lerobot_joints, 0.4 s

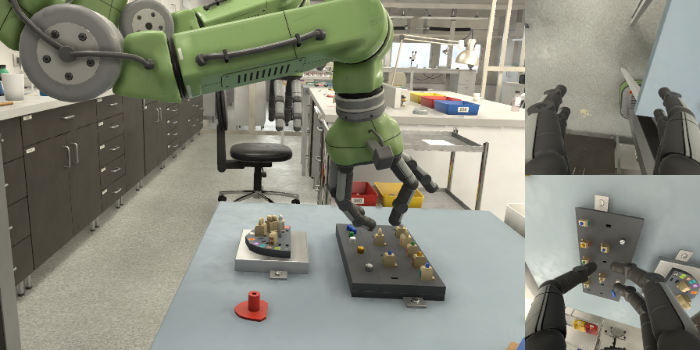R joints -4 -15 48 70 156 110 -32, 515 -115 86, 20 21 -96, -98 -2 -21, 18, tips 18 -29 146, 18 5 144, -18 8 146, -18 -99 132. L joints 20 -20 71 59 55 -141 125, 453 332 157, 0 0 -100, 0 -100 0, 126, tips 18 74 147, 18 -74 147, -18 -74 147, -18 74 147. Torso joints 841. Base. Camera 307 -755 298, 9 97 -24, 100 -9 2
{"right_j1.pos": -4.3, "right_j2.pos": -15.2, "right_j3.pos": 48.2, "right_j4.pos": 70.0, "right_j5.pos": 155.8, "right_j6.pos": 109.7, "right_j7.pos": -32.3, "right_grip.pos": 14, "right_thumb_x.pos": 18.4, "right_thumb_y.pos": -29.3, "right_thumb_z.pos": 146.1, "right_index_x.pos": 18.4, "right_index_y.pos": 4.6, "right_index_z.pos": 144.4, "right_middle_x.pos": -18.4, "right_middle_y.pos": 7.9, "right_middle_z.pos": 146.4, "right_ring_x.pos": -18.4, "right_ring_y.pos": -98.7, "right_ring_z.pos": 131.8, "left_j1.pos": 19.9, "left_j2.pos": -20.2, "left_j3.pos": 71.2, "left_j4.pos": 58.5, "left_j5.pos": 54.6, "left_j6.pos": -140.9, "left_j7.pos": 124.7, "left_grip.pos": 100, "left_thumb_x.pos": 18.4, "left_thumb_y.pos": 74.0, "left_thumb_z.pos": 146.6, "left_index_x.pos": 18.4, "left_index_y.pos": -74.1, "left_index_z.pos": 146.5, "left_middle_x.pos": -18.4, "left_middle_y.pos": -74.1, "left_middle_z.pos": 146.5, "left_ring_x.pos": -18.4, "left_ring_y.pos": 74.1, "left_ring_z.pos": 146.5, "t1.pos": 841.3, "forward.pos": 0.0, "left.pos": 0.0, "turn_left.pos": 0.0}

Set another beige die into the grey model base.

{"right_j1.pos": -5.3, "right_j2.pos": -10.5, "right_j3.pos": 41.6, "right_j4.pos": 66.6, "right_j5.pos": 157.0, "right_j6.pos": 100.8, "right_j7.pos": -17.7, "right_grip.pos": 14, "right_thumb_x.pos": 18.4, "right_thumb_y.pos": -28.7, "right_thumb_z.pos": 146.1, "right_index_x.pos": 18.4, "right_index_y.pos": 4.1, "right_index_z.pos": 143.7, "right_middle_x.pos": -18.4, "right_middle_y.pos": 7.8, "right_middle_z.pos": 146.5, "right_ring_x.pos": -18.4, "right_ring_y.pos": -98.7, "right_ring_z.pos": 131.8, "left_j1.pos": 19.9, "left_j2.pos": -20.3, "left_j3.pos": 71.2, "left_j4.pos": 58.5, "left_j5.pos": 54.6, "left_j6.pos": -140.9, "left_j7.pos": 124.7, "left_grip.pos": 100, "left_thumb_x.pos": 18.4, "left_thumb_y.pos": 74.0, "left_thumb_z.pos": 146.6, "left_index_x.pos": 18.4, "left_index_y.pos": -74.1, "left_index_z.pos": 146.5, "left_middle_x.pos": -18.4, "left_middle_y.pos": -74.1, "left_middle_z.pos": 146.5, "left_ring_x.pos": -18.4, "left_ring_y.pos": 74.1, "left_ring_z.pos": 146.5, "t1.pos": 841.3, "forward.pos": -0.2, "left.pos": 0.0, "turn_left.pos": 0.0}
